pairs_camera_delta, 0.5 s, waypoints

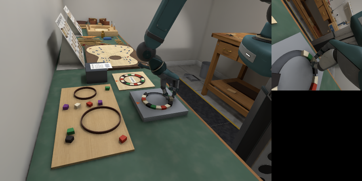R 155 25 730, 8 95 29, 93 -18 33, 5, tips 15 33 124, 16 61 125, 7 45 64. Base. Camera 429, 6 -86 -51

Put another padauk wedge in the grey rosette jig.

position x=-4 y=-7 z=+14 rotation rx=-2.4 ry=+0.3 rz=-0.9 grip=-5 thumb thumb_x=+0 thumb_y=+6 thumb_z=-1 index index_x=+1 index_y=-6 index_z=-2 middle middle_x=+0 middle_y=+0 middle_z=+0 | base forward=+0 left=+0 turn_left=+0.0
